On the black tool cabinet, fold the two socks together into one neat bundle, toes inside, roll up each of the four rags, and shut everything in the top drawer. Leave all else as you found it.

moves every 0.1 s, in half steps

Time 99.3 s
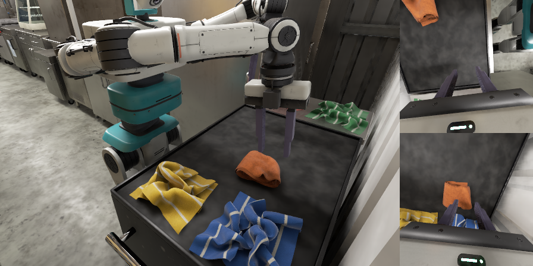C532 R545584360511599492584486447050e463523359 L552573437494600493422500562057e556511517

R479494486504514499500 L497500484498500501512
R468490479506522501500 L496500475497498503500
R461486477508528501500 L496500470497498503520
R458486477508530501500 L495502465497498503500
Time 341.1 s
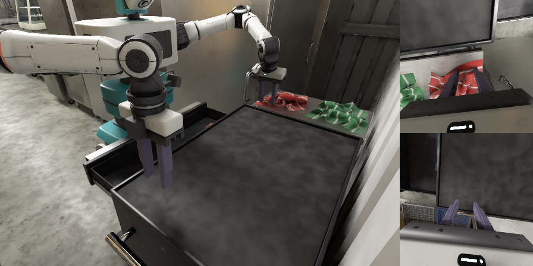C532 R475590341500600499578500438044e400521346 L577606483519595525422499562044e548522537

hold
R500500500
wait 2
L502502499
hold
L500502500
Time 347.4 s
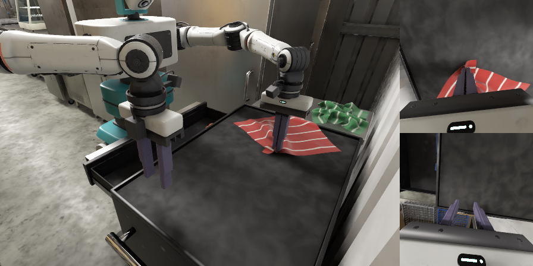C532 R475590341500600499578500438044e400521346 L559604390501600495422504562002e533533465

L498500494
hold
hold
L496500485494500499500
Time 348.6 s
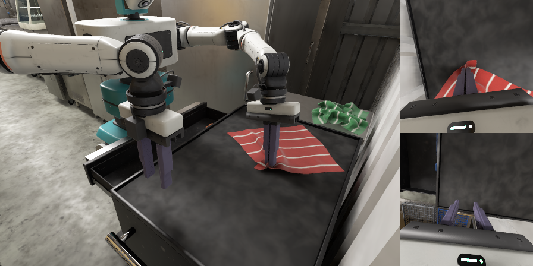C532 R475590341500600499578500438044e400521346 L548604370505595470424523561002e533532464

L452502472494500505500
L445502480497500505500
L439502488499502506500
L442500495499502506500
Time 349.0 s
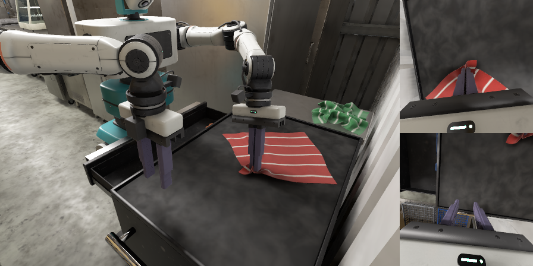C532 R475590341500600499578500438044e400521346 L537604366501595468423521561002e531532462

L446502503501500504500
L452502508507500505500
L453502509509500505500
L453504512512500506500
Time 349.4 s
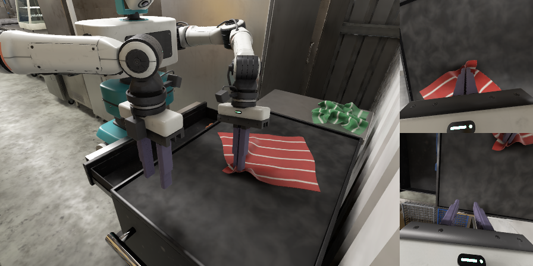C532 R475590341500600499578500438044e400521346 L525604368497596473423515561002e530531461

L453504515512500506500
L454504519512500506500
L456506522511498504500
L463506522508498504500
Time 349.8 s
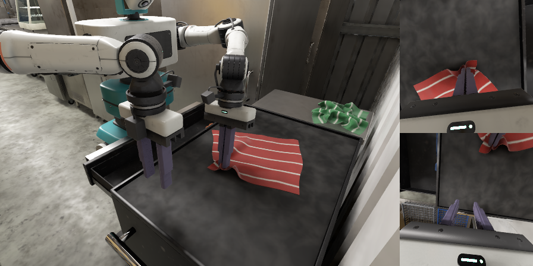C532 R475590341500600499578500438044e400521346 L515605372494598481422508562002e527530459

L474506518508500504500
L489504512
hold
hold
L500502500500500500510
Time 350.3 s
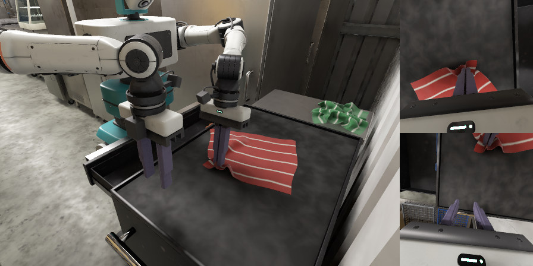C532 R475590341500600499578500438044e400521346 L512605374493598483422505562002e527529459

L497502503500500500506
L495504504500500500518
L494502505
L492502506503500500526
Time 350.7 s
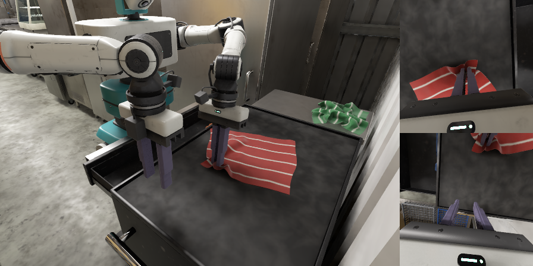C532 R475590341500600499578500438044e400521346 L511605374493598483422505562007e528529459

L492500506
L491500508502500499509
L491498508
L492494509502500499500
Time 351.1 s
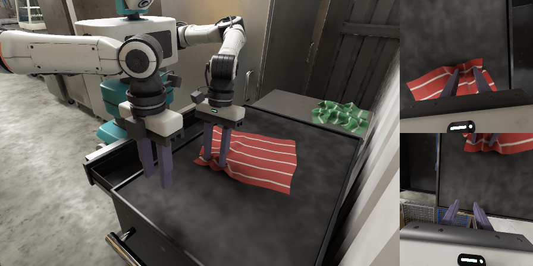C532 R475590341500600499578500438044e400521346 L509605376494599485422505562042e528528460

L494480512504500499500
L497466515506500498503
L498464520506498498500
L502468524507498497500
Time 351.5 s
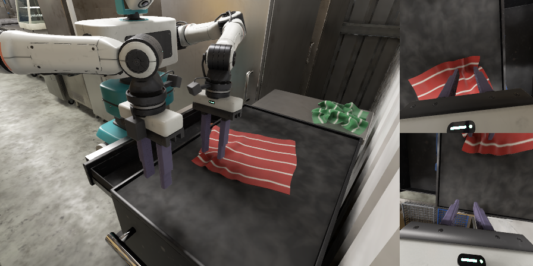C532 R475590341500600499578500438044e400521346 L508599380496599488421504562045e527524461

L507476531506496498500
L511482540506494498500
L519486549506492498500
L526488558506492498500e527474540
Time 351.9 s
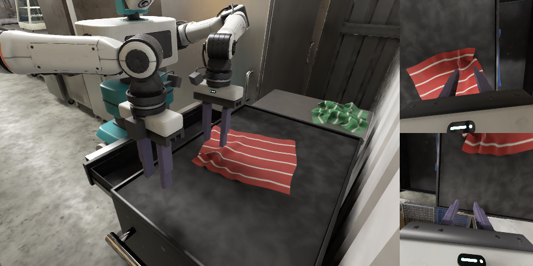C532 R475590341500600500578500438044e400521346 L511595388498600492419503558045e531519466

L532490569506492498500
L537490578506492498500
L542494584507492499500
L545496587507494499500
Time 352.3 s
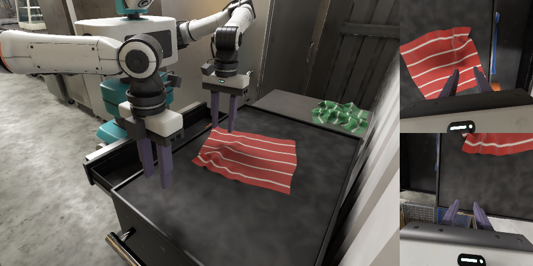C532 R475590341500600500578500438044e400521346 L517593403500600495416503554045e539514479

L540498578506494498500
L533498561
L518500532504498499500
L505500509
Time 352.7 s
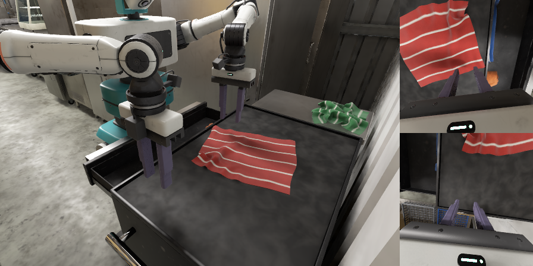C532 R475590341500600499578500438044e400521346 L525593418501600498414502551045e544513491

hold
hold
R511504517 L493500503502498506500
R523508535503500500500 L482502507506496511500
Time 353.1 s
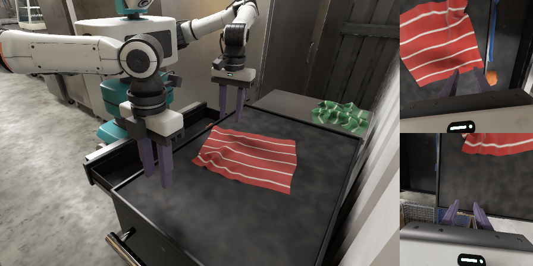C532 R476590343500600499578500438044e401521346 L525592419500600500414500550045e544513490

R533514551 L473506508507494515500
R538516557504500502500e542492505 L468510508509492518500
R537516555504500502500 L471514508511490520500e501514492
R533512551504500502500 L473514508511492520500
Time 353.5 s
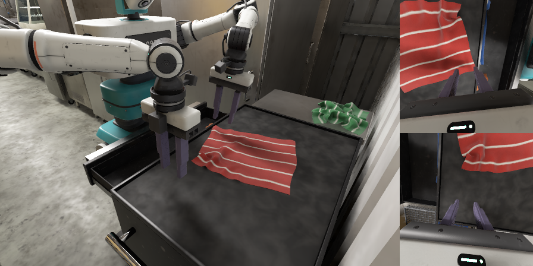C532 R484593354498600502578502438044e410520347 L518594420487599506412485545045e544516488

R528512544506500501500 L478516508509492521500
R526510536 L481516505509492521500
R520508528504500502500 L488518504509492518500
R515506522506500501500 L491520502507494512500
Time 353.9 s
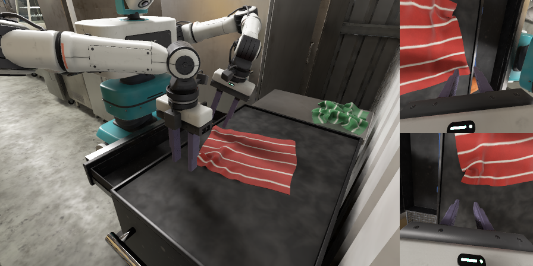C532 R489595363497600505578505438044e417520348 L514598422471595512413469538045e545522487

R511504514504500499500 L496524501503496507500
R508502509503500500500 L496524501
R506502508503500500500 L498522501
R504502505503500500500 L498518501
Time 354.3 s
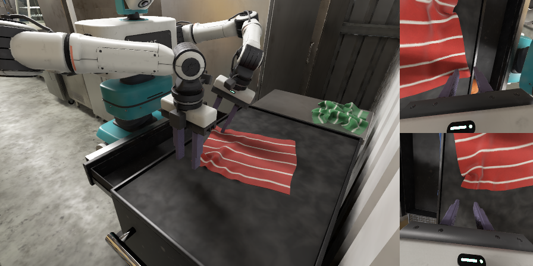C532 R491596365497600508578507438044e419521348 L513603422468594513413465535045e546526486

L500510500
hold
hold
L506506498499506498500
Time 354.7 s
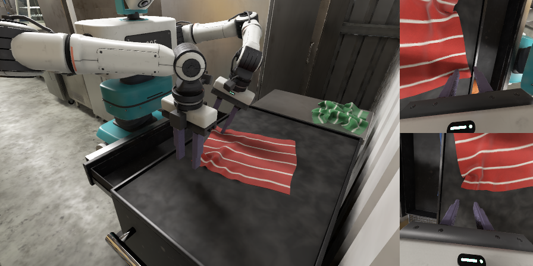C532 R491596365497600508578508438044e419521348 L514604422468594513413466536044e546526486

L509506495497510497500
L515506493498512494500
L518506493497516493500
L518508493495516491500
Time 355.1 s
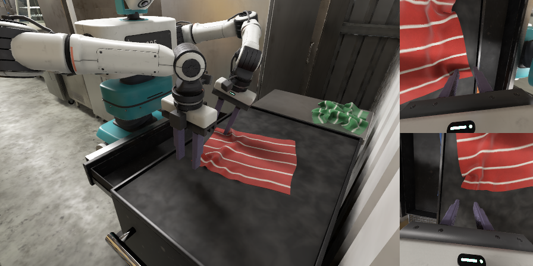C532 R491596365497600508578508438044e419521348 L516604421473595514415470544045e545526484

L515508493494512489500
L513508494492510486500
L510508497490508485500
L510508497490506485500
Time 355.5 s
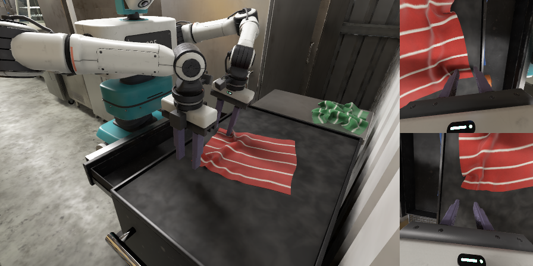C532 R491596365497600508578508438044e419521348 L519605419486599509417483553045e545523485

L510508497490506485500
L507508497489506486500
L506508498489504486500
L504508499492504486500
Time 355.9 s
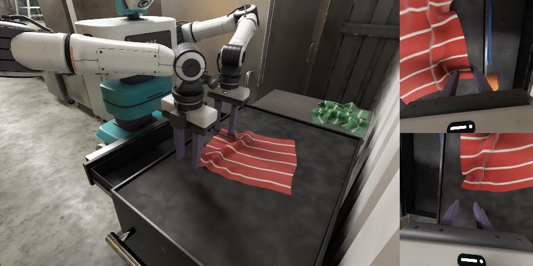C532 R491596365497600508578508438044e419521348 L520606419497600502418497557045e545521487

L503506500494504489500e497486503
hold
L502504499
hold
hold
